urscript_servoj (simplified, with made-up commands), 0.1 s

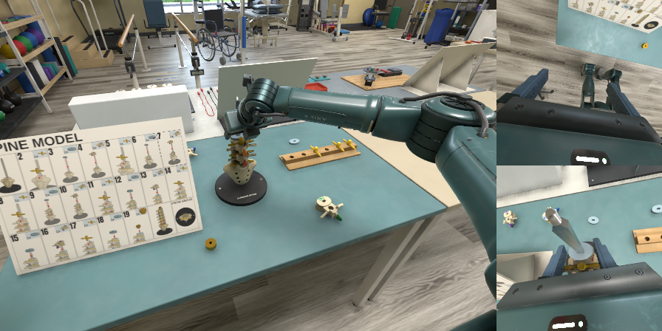R joints 89 37 -90 85 -123 58 51, 666 -177 194, 68 7 -73, 11 -99 0, 51. L joints 148 60 -117 108 -57 106 -135, 361 298 380, 0 0 -100, 0 -100 0, 110. Torso joints 324. Base. Head -18 38. Camera 111 -27 525, 75 -24 -62, -31 -95 0
right: servoj([1.5474, 0.6506, -1.5787, 1.4839, -2.1503, 1.0135, 0.8888])
right: rq_move(136)
left: servoj([2.5768, 1.0547, -2.0380, 1.8793, -0.9964, 1.8430, -2.3515])
left: rq_move(0)
set_torso([0.324])
set_base([0.000, 0.000, 0.0000])
set_head([-0.3158, 0.6628])

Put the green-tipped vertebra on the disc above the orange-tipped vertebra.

right: servoj([1.5489, 0.6554, -1.5777, 1.4914, -2.1504, 1.0166, 0.8905])
right: rq_move(118)
set_base([0.000, 0.000, -0.0001])
